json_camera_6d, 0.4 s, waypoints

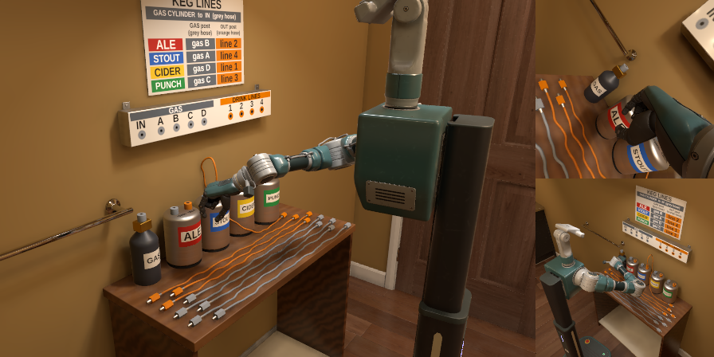R -171 114 1297, -27 84 47, -96 -28 -5, 13, tips 15 28 124, 15 67 125, 7 43 74, -10 41 66, -21 39 60. Base. Camera 727, 1 -95 -32
{"arm": {"position": [-0.171, 0.114, 1.297], "rotation": [-0.089, 0.463, -0.882, -0.958, -0.281, -0.051], "gripper": 0.013, "thumb": [0.015, 0.028, 0.124], "index": [0.015, 0.067, 0.125], "middle": [0.007, 0.043, 0.074], "ring": [-0.010, 0.041, 0.066], "little": [-0.021, 0.039, 0.060]}, "base": [0.000, 0.000, 0.000]}

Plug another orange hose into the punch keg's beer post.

{"arm": {"position": [-0.220, 0.176, 1.226], "rotation": [-0.306, 0.088, -0.948, -0.925, -0.264, 0.274], "gripper": 0.012, "thumb": [0.015, 0.028, 0.124], "index": [0.014, 0.067, 0.125], "middle": [0.007, 0.043, 0.074], "ring": [-0.010, 0.041, 0.065], "little": [-0.021, 0.039, 0.060]}, "base": [0.000, 0.000, 0.000]}
